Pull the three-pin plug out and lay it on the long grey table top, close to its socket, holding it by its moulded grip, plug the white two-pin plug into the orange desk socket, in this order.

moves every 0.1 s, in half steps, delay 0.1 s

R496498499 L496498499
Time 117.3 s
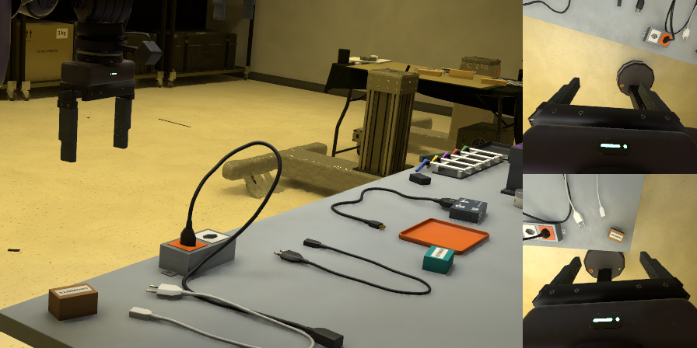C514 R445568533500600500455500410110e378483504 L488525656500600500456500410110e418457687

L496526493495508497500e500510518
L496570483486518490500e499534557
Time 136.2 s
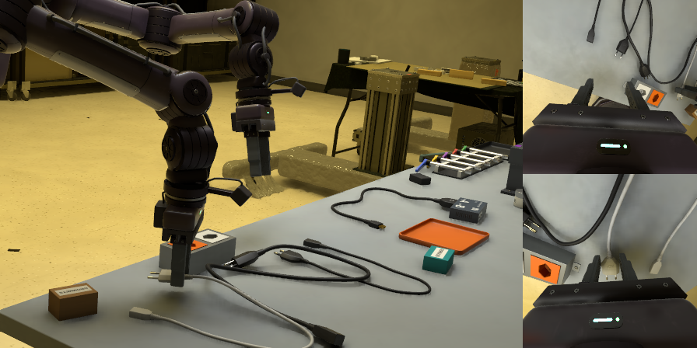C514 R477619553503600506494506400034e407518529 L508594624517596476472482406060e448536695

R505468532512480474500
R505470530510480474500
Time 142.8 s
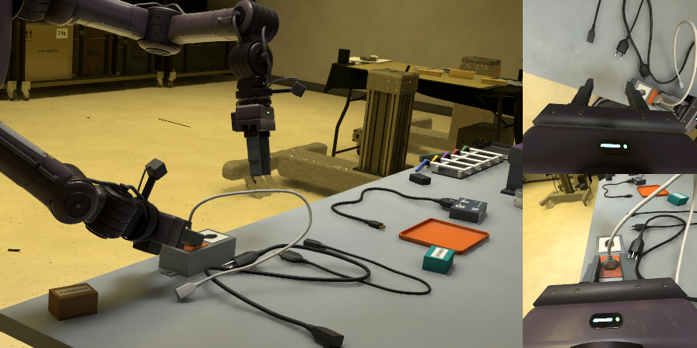C514 R479614585553539575582499442034e387540504 L508594624517596476472482406060e448536695

hold
R496496499
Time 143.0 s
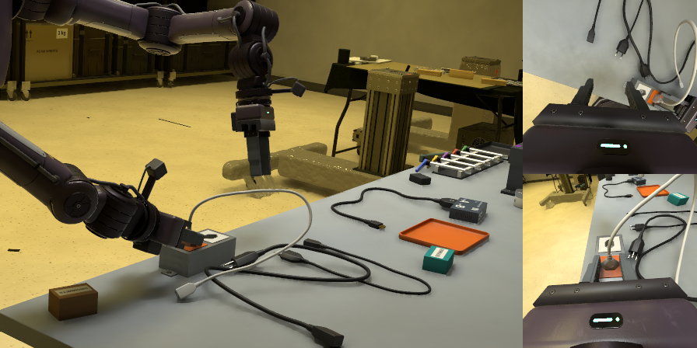C514 R479614585553540575582499442034e387540504 L508594624517596476472482406060e448536695

R496498499500500498518
hold
R496498499500500500500
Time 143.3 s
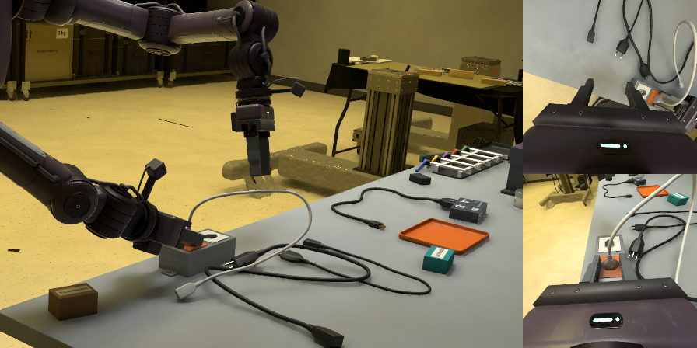C514 R479614585554539575581499442034e386540504 L508594624517596476472482406060e448536695

hold
hold
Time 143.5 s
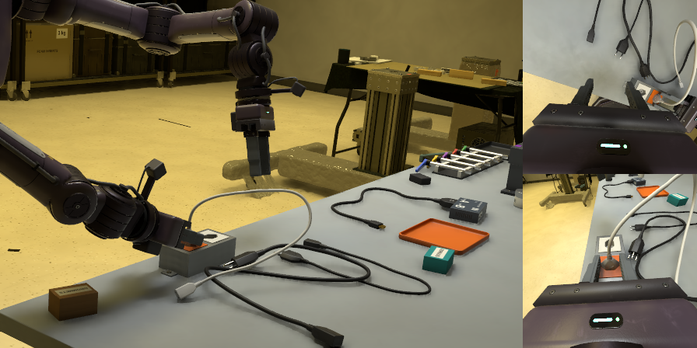C514 R479614585554539575581499442046e386540504 L508594624517596476472482406060e448536695

R497502497
R495498495
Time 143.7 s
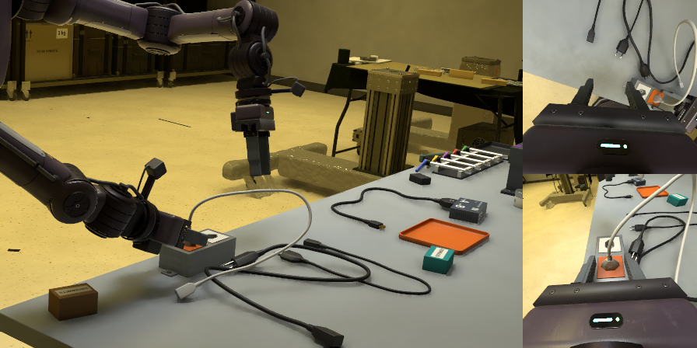C514 R479614585554539575581499442052e386540504 L508594624517596476472482406060e448536695

R482480481495500505500
R469460464488500507504
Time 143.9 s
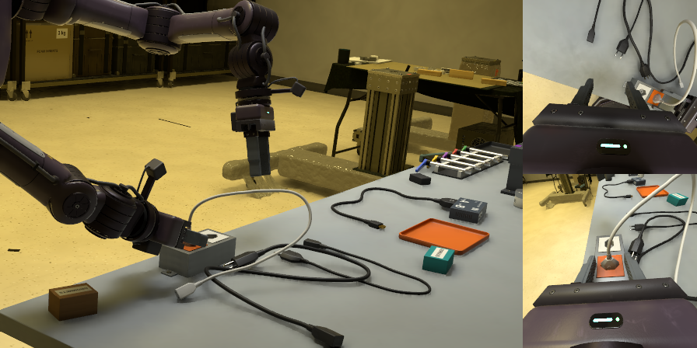C514 R478613584553540575582499442052e385538502 L508594624517596476472482406060e448536695

R466440455487500509500e478424462
R464428452489500510508
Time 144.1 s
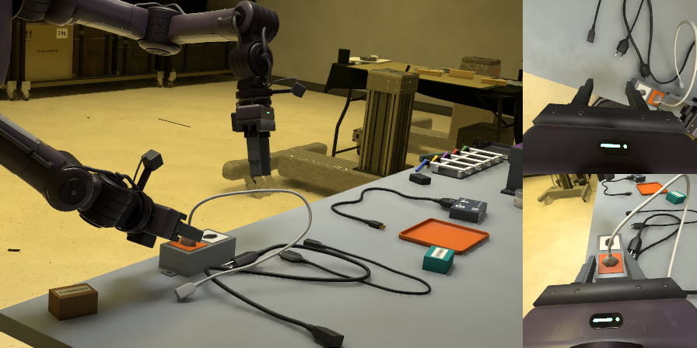C514 R475608579552546572581499442052e382529497 L508594624517596476472482406060e448536695

R466420453488500507500
R467424457490498508500
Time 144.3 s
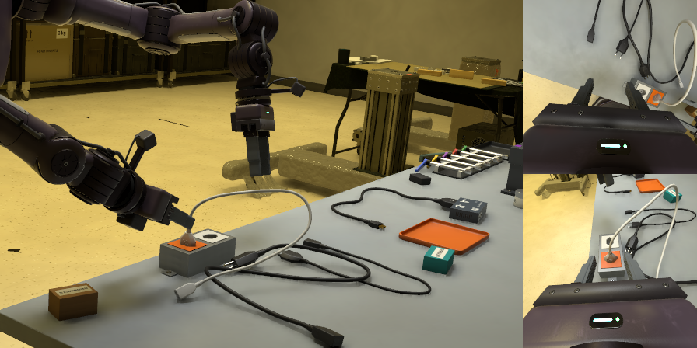C514 R471600574551550570581499442052e378521493 L508594624517596476472482406060e448536695

R479452475495498505500
hold
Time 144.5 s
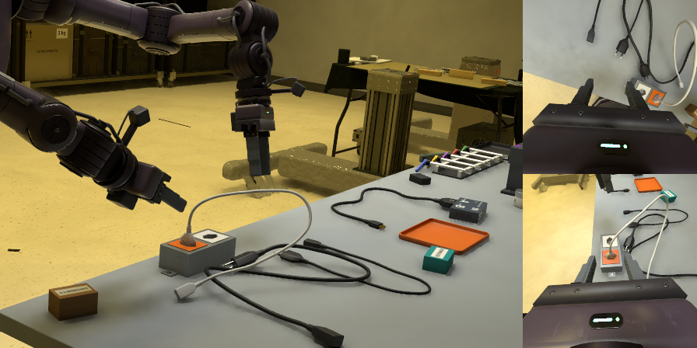C514 R468592570549554568581499442052e374516491 L508594624517596476472482406060e448536695

R498498500
hold
